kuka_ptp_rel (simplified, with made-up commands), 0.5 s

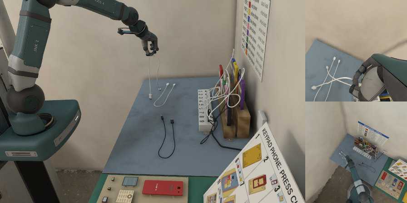R joints -52 20 97 25 -8, 420 477 254, 8 -4 -100, 52 85 0, 0, tips 18 40 107, 19 51 107, 7 45 63. Torso joints 624. Base. Camera 611 -655 606, -17 87 -46, 99 13 -11

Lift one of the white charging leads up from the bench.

PTP_REL {A1 -0.90, A2 -0.71, A3 -13.65, A4 14.34, A5 -0.15}
SET_thumb({thumb_x 0.7, thumb_y 1.0, thumb_z 0.0})
